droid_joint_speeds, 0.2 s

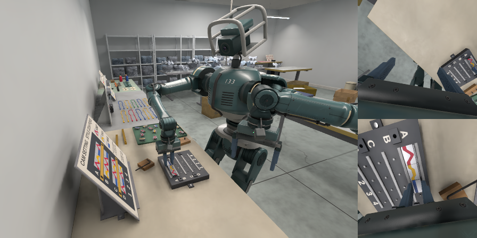R joints 83 15 -104 94 -99 75 1, 416 -10 44, 0 0 -100, 98 -18 0, 21. L joints 136 90 -122 133 -80 100 -113, 297 349 232, 0 0 -100, 39 -92 0, 110. Torso joints 420. Base. Camera 752 634 574, -49 -79 -38, -85 53 0

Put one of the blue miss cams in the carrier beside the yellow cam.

[-0.01, 0.00, -0.01, -0.01, -0.01, -0.01, 0.00, 0.89, 0.00, 0.00, 0.00, 0.00, 0.00, 0.00, 0.00, 0.00, 0.000, 0.000, 0.000, 0.00]
